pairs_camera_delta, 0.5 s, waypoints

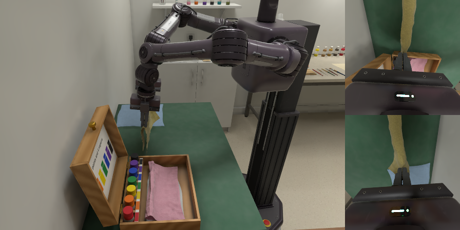R -117 -56 1117, -11 86 49, -99 -9 -7, 2. L -113 35 961, -11 86 49, 99 9 7, 2. Base. Camera 681, 1 -87 -50

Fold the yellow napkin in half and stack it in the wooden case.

R: position x=+15 y=-11 z=-6 rotation rx=+0.0 ry=-1.0 rz=+1.7 grip=-2 | L: position x=+15 y=-12 z=-7 rotation rx=+0.1 ry=-1.0 rz=+1.8 grip=-2 | base forward=+0 left=+0 turn_left=+0.0
